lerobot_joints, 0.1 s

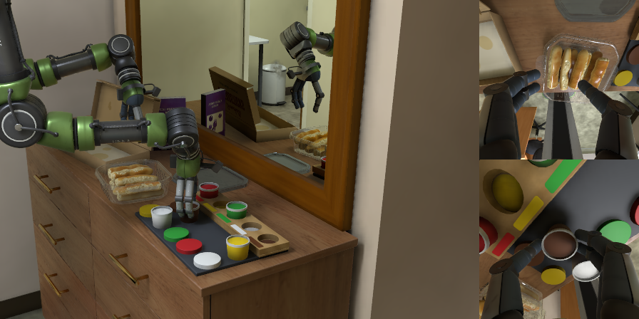R joints 26 0 90 38 -77 107, 477 -342 946, 0 0 -100, -74 -67 0, 47, tips 0 -32 145, 12 32 146, -12 31 147. L joints -22 14 90 41 -93 107, 505 -32 1052, -1 -4 -100, -19 -98 4, 58, tips 0 38 146, 12 -37 146, -12 -37 147. Torso joints 840. Base. Camera -336 -1530 1588, 60 73 -34, 78 -63 2
{"right_j1.pos": 26.1, "right_j2.pos": 0.2, "right_j3.pos": 90.1, "right_j4.pos": 37.8, "right_j5.pos": -76.6, "right_j6.pos": 107.0, "right_grip.pos": 37, "right_thumb_x.pos": 0.0, "right_thumb_y.pos": -32.5, "right_thumb_z.pos": 145.4, "right_index_x.pos": 11.5, "right_index_y.pos": 31.7, "right_index_z.pos": 146.4, "right_middle_x.pos": -11.5, "right_middle_y.pos": 31.3, "right_middle_z.pos": 146.6, "left_j1.pos": -21.9, "left_j2.pos": 14.2, "left_j3.pos": 89.7, "left_j4.pos": 41.1, "left_j5.pos": -92.8, "left_j6.pos": 107.4, "left_grip.pos": 46, "left_thumb_x.pos": 0.0, "left_thumb_y.pos": 38.2, "left_thumb_z.pos": 145.6, "left_index_x.pos": 11.5, "left_index_y.pos": -36.6, "left_index_z.pos": 146.5, "left_middle_x.pos": -11.5, "left_middle_y.pos": -37.3, "left_middle_z.pos": 146.9, "t1.pos": 840.0, "forward.pos": 0.0, "left.pos": 0.0, "turn_left.pos": 0.0}

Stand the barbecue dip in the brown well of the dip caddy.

{"right_j1.pos": 26.1, "right_j2.pos": 0.2, "right_j3.pos": 90.1, "right_j4.pos": 37.8, "right_j5.pos": -76.6, "right_j6.pos": 107.0, "right_grip.pos": 23, "right_thumb_x.pos": 0.0, "right_thumb_y.pos": -27.3, "right_thumb_z.pos": 144.4, "right_index_x.pos": 11.5, "right_index_y.pos": 29.2, "right_index_z.pos": 146.3, "right_middle_x.pos": -11.5, "right_middle_y.pos": 27.6, "right_middle_z.pos": 146.2, "left_j1.pos": -21.9, "left_j2.pos": 14.2, "left_j3.pos": 89.7, "left_j4.pos": 41.1, "left_j5.pos": -92.9, "left_j6.pos": 107.4, "left_grip.pos": 46, "left_thumb_x.pos": 0.0, "left_thumb_y.pos": 38.8, "left_thumb_z.pos": 145.6, "left_index_x.pos": 11.5, "left_index_y.pos": -36.6, "left_index_z.pos": 146.5, "left_middle_x.pos": -11.5, "left_middle_y.pos": -37.9, "left_middle_z.pos": 146.8, "t1.pos": 840.0, "forward.pos": 0.0, "left.pos": 0.1, "turn_left.pos": 0.0}
